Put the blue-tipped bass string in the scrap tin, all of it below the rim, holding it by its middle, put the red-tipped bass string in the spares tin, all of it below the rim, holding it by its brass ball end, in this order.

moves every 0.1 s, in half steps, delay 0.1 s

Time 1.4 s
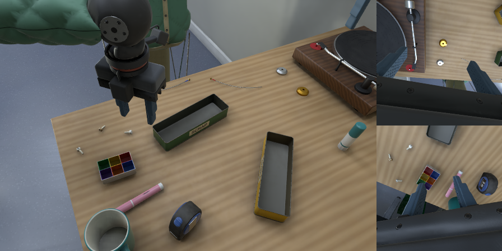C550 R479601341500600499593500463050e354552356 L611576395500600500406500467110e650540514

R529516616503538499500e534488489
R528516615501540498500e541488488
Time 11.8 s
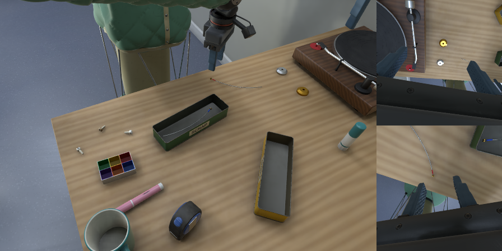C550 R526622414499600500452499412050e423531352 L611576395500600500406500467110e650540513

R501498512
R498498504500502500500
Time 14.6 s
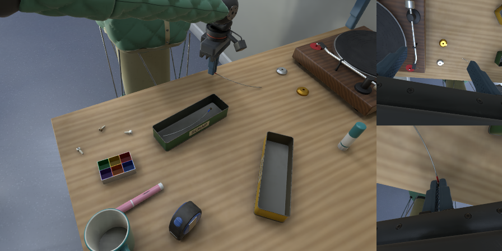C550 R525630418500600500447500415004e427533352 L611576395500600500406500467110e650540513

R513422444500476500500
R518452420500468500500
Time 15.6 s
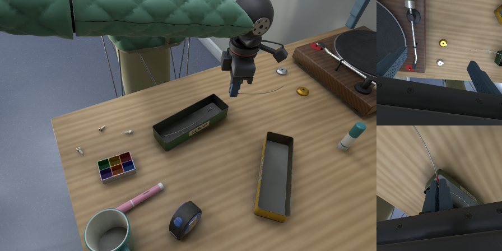C550 R536620375500600500504500400004e415542347 L611576395500600500406500467110e650540513

R523500405500462500500e511530492
R522498406498460499500
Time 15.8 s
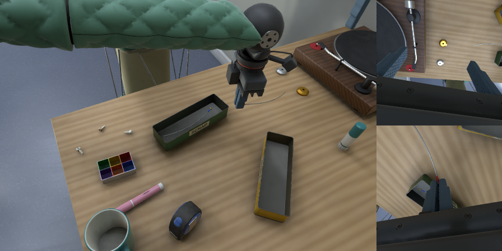C550 R538620365499600501517501401004e415546346 L611576395500600500406500467110e650540513

R524496403499460497500
R524498403499460497500
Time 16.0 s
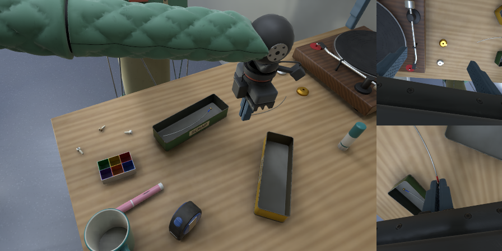C550 R542620352500600500534501406004e416549345 L611576395500600500406500467110e650540514

R523500405498462499500
R523498405498462499500
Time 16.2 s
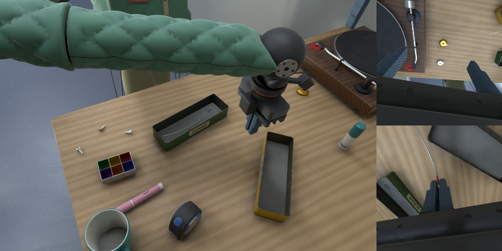C550 R543620345500600501544501410004e417551345 L611576395500600500406500467110e650540514

R523498405498462499500e538526498
R522498406498462499500e542524500
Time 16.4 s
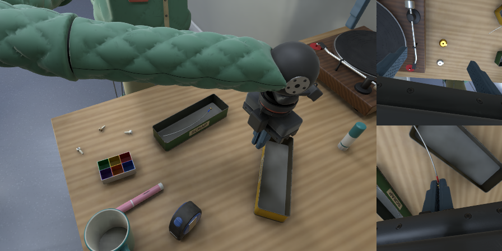C550 R546620334500600501556501417004e419554345 L611576395500600500406500467110e650540514

R521498408498462499500e548526501
R521500413498464499500
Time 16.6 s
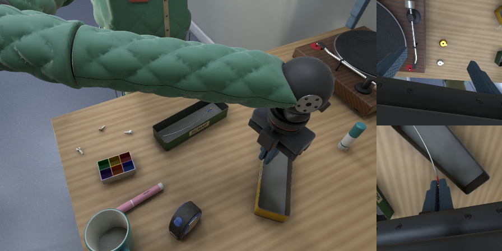C550 R548620324500600500567500426004e422555345 L611576395500600500406500467110e650540514

R518498424498468499500
R512496442498476499500
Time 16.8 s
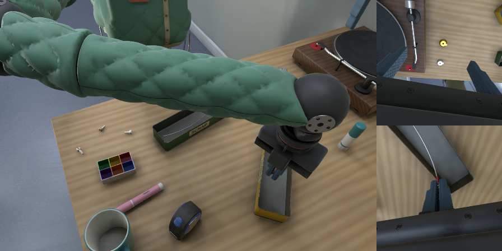C550 R551621315500600500576500435004e426557345 L611576395500600500406500467110e650540514

R508496464498484499500
R503496484498492499500
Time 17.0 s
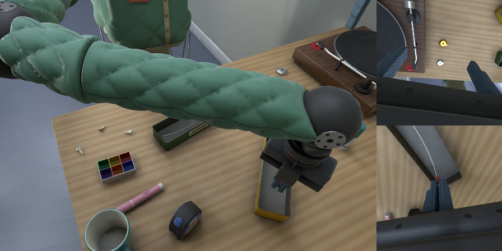C550 R552621310500600500580500441004e429559345 L611576395500600500406500467110e650540514

R500496496
hold
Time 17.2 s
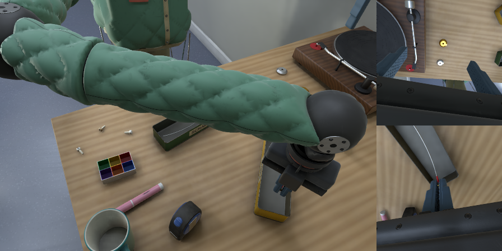C550 R552621308500600500582500443004e430559345 L611576395500600500406500467110e650540514

R497498501500500500500
hold
hold
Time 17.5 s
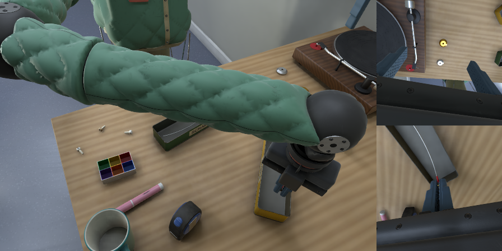C550 R552621308500600500582500443004e430559345 L611576395500600500406500467110e650540514

hold
R499512502
R497530501
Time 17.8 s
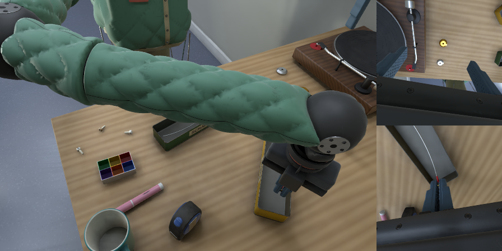C550 R552621308500600500582500443004e430559345 L612576395500600500406500467110e650540514

R497552501
R497564501
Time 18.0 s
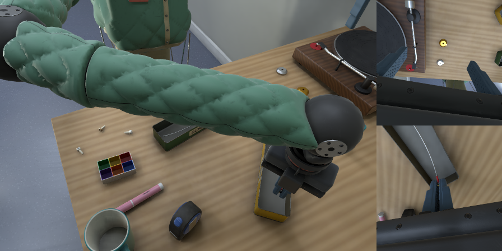C550 R553624308500600500582500443004e430561345 L611576395500600500406500467110e650540514

R496566503
R496554503
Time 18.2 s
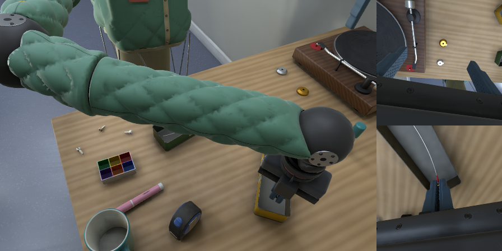C550 R553631308500600500582500443004e431565344 L611576395500600500406500467110e650540514

R497538501
R499526502
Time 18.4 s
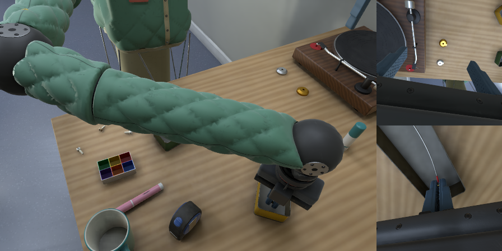C550 R552637308500600500582500443004e430568344 L611576395500600500406500467110e650540514

R497512501
hold
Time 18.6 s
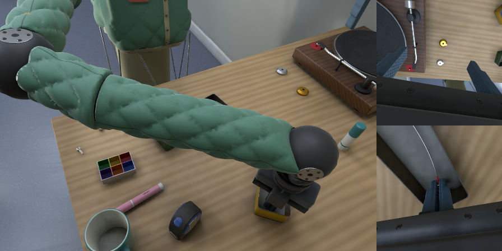C550 R552640308500600500582500443004e431570343 L611576395500600500406500467110e650540514

hold
hold
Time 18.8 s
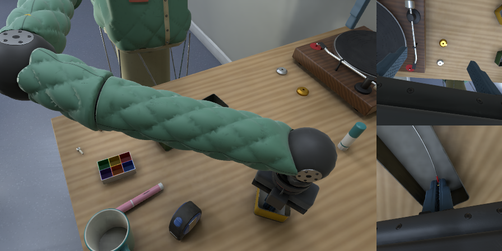C550 R552641308500600500582500443004e431570343 L611576395500600500406500467110e650540514

hold
R499496502
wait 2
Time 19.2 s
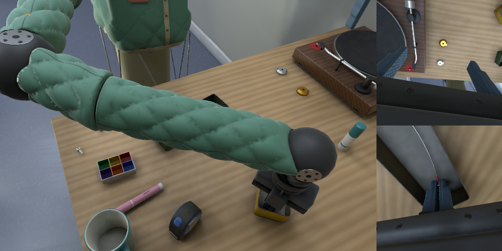C550 R552641308500600500582500443004e431570343 L611576395500600500406500467110e650540514

hold
R496496503500500500510
hold
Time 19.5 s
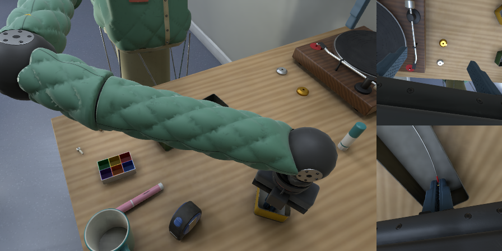C550 R552641308500600500582500443004e431570343 L611576395500600500406500467110e650540514

hold
hold
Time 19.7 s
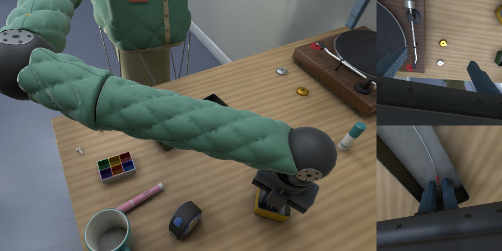C550 R552641309500600500582500443014e431570343 L611576395500600500406500467110e650540514

R499488502500500500486
R499470502
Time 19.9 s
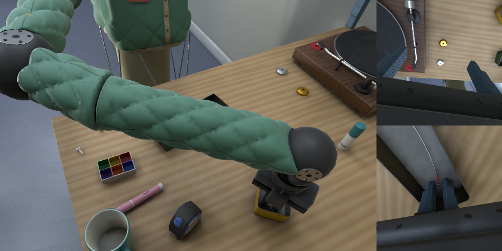C550 R552641309500600500582500443014e431570343 L611576395500600500406500467110e650540514

R499444502e513478506
R500416504
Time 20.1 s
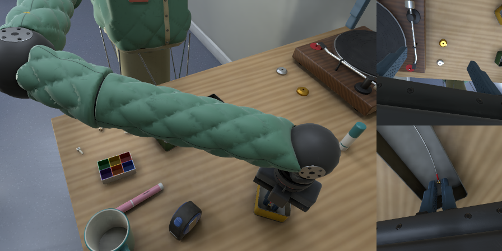C550 R553637309500600500582500443000e431569344 L611576395500600500406500467110e650540514

R505400518500500500514
R512396536
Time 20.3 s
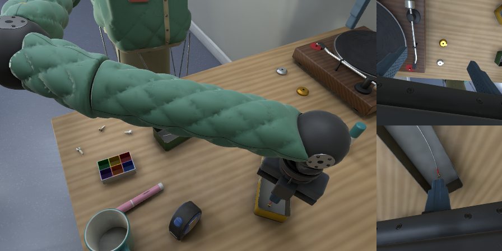C550 R553628309500600500582500443000e431564344 L611576395500600500406500467110e650540514

R519410558500500500540
R527420575500500500540
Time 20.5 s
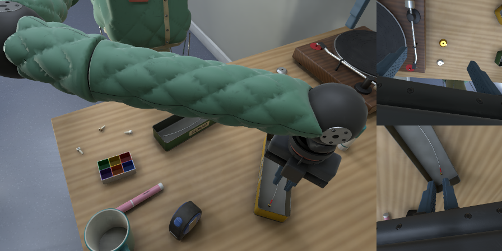C550 R554618313500600500582500443024e431559345 L611576395500600500406500467110e650540514

R530432583500500500535
R528442582
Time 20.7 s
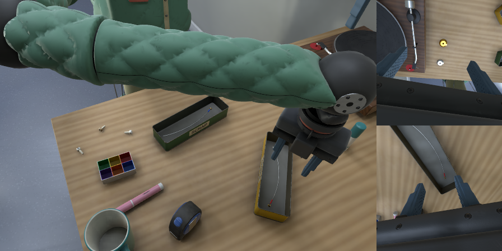C550 R559609324500600499582500443070e433552347 L611576395500600500406500467110e650540514

R522454566
R514466544e528484511
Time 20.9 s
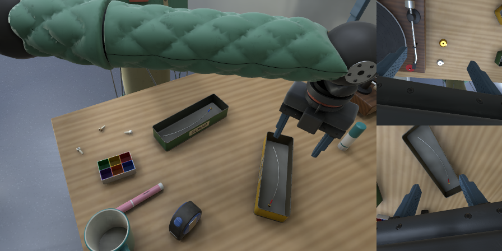C550 R561605329500600499582500443070e434551347 L612576395500600500406500467110e650540514

R507480528
hold
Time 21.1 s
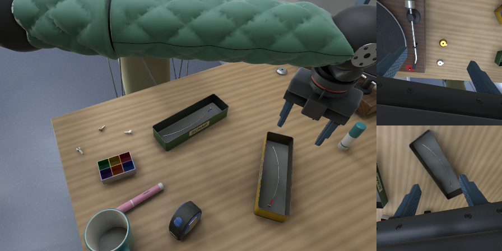C550 R562603333500600499582500443070e436548348 L611576395500600500406500467110e650540513

R498496504
hold
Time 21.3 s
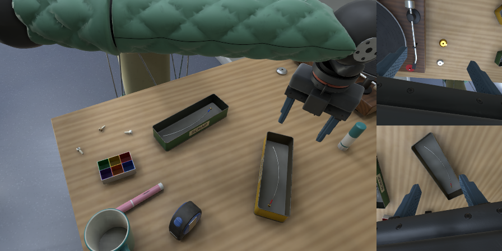C550 R563602334500600500582500443070e436547349 L611576395500600500406500467110e650540513

hold
hold
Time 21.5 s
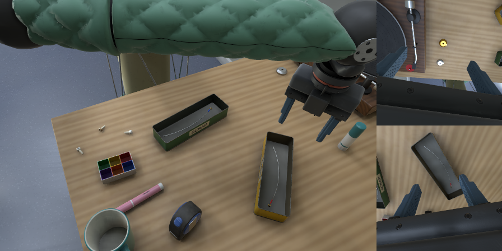C550 R563602334500600500582500443070e436547349 L611576395500600500406500467110e650540513

hold
hold
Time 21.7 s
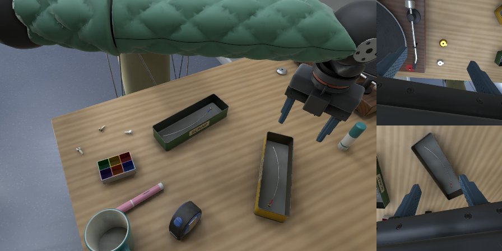C550 R563602334500600500582500443070e436547349 L612576395500600500406500467110e650540514

hold
hold
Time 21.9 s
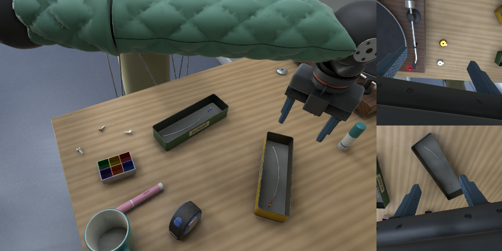C550 R563602334500600500582500443070e436547349 L612576395500600500406500467110e650540514

hold
hold
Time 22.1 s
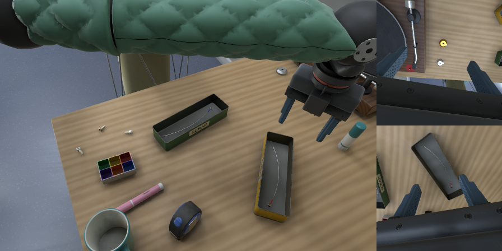C550 R563602334500600500582500443070e436547349 L612576395500600500406500467110e650540514

done
